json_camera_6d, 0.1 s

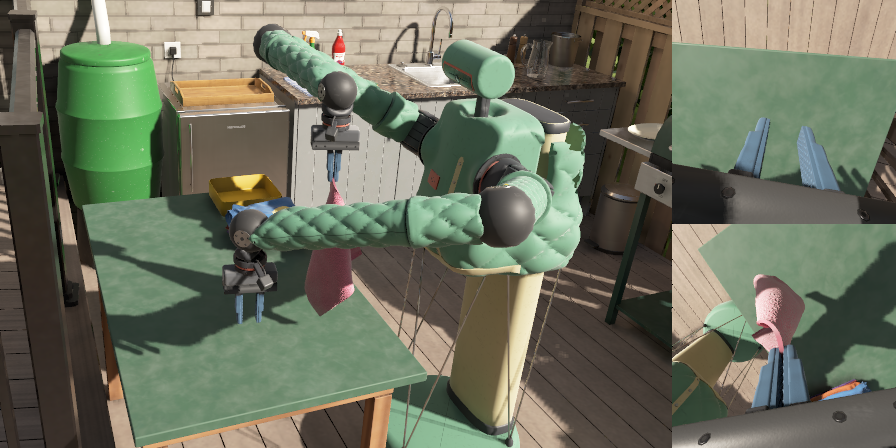R -7 -116 1674, -5 90 43, -99 0 -12, 3. L -189 200 1511, -7 90 43, -97 4 -25, 30. Base. Camera 1856, 7 -90 -44
{"right": {"position": [-0.007, -0.116, 1.674], "rotation": [0.112, 0.432, -0.895, -0.992, -0.001, -0.124], "gripper": 0.003}, "left": {"position": [-0.189, 0.200, 1.511], "rotation": [0.242, 0.439, -0.865, -0.968, 0.041, -0.249], "gripper": 0.030}, "base": [0.000, 0.000, 0.000]}

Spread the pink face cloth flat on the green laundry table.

{"right": {"position": [-0.032, -0.100, 1.692], "rotation": [0.103, 0.431, -0.897, -0.994, 0.007, -0.111], "gripper": 0.002}, "left": {"position": [-0.188, 0.200, 1.511], "rotation": [0.242, 0.439, -0.865, -0.968, 0.041, -0.249], "gripper": 0.030}, "base": [0.000, 0.000, 0.000]}
